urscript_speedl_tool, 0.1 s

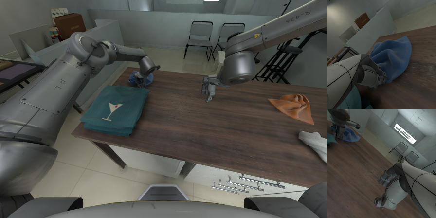R 218 376 418, 0 100 0, 5 0 100, 42, tips 14 22 134, 25 79 136, 7 80 136, -11 80 132. L -156 511 686, 0 100 0, 70 0 -71, 0, tips 19 -52 134, 28 -54 136, 7 -53 135, -11 -51 132. Base. Head 0 49. Camera 1379, 0 75 66, 100 0 0

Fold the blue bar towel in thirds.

speedl(in_tool([0.000, 0.000, 0.000, 0.00, 0.00, 0.00]), a=5) # right
rq_move(152) # right
set_thumb([0.000, 0.000, 0.000]) # right
set_index([0.000, 0.000, 0.000]) # right
set_middle([0.000, 0.000, 0.000]) # right
set_ring([0.000, 0.000, 0.000]) # right
speedl(in_tool([0.000, 0.000, 0.000, 0.00, 0.00, 0.00]), a=5) # left
rq_move(255) # left
set_thumb([0.000, 0.000, 0.000]) # left
set_index([0.002, -0.008, 0.010]) # left
set_middle([0.000, 0.000, 0.000]) # left
set_ring([0.000, 0.000, 0.000]) # left
set_base([0.000, 0.000, 0.00])
set_head([0.00, 0.00])
